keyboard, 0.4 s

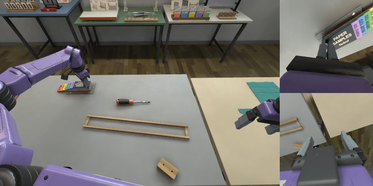R 416 430 180, 0 100 0, 98 0 -19, 94. L -333 570 520, 0 100 0, -73 0 68, 10. Base. Camera 1449, 0 79 62, 100 0 0

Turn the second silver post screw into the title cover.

L> e50 x10
